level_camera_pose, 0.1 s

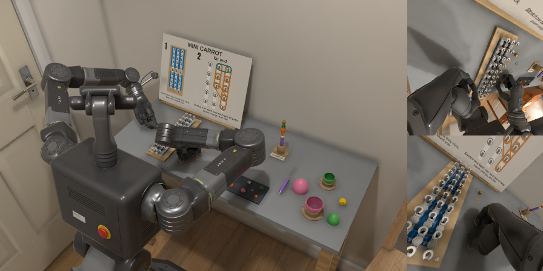R -123 1136 1095, -1 100 -1, 68 1 73, 4, tips 17 33 107, 18 61 108, 7 43 74, -10 40 66, -22 39 59. L -255 1059 1210, 41 5 -91, -10 -99 -10, 0, tips 18 -40 105, 20 -51 108, 6 -44 68, -10 -42 60, -22 -40 55. Base. Camera 1132, -4 69 73, 100 5 0
R469784524499600499568501573004t500500500i500500500m500500500r500500500l500500500 L436765553541505409490401490000t500500500i500500500m500500500r500500500l500500500 B500500500

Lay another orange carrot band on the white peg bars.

R470784524499600499568501573004m500500499 L436765552t500499500i500501499l501500499
